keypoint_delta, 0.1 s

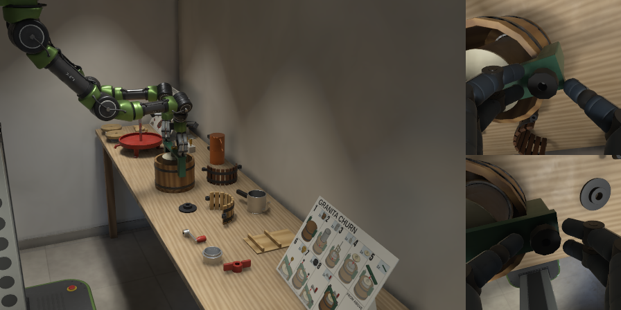R -223 740 2076, 5 99 -15, 32 -16 -94, 38, tips 0 -28 145, 12 26 147, -12 26 146. L -309 740 2272, -1 99 -16, 5 16 99, 38, tips 0 28 145, 12 -26 146, -12 -26 147. Base. Camera 1753, 1 34 94, 100 -2 0

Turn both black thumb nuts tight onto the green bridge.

R488499491484500496553500542t500500500i500501500m500500500 L486499497482500501564500518t500500500i500499500m500499500 B500500500
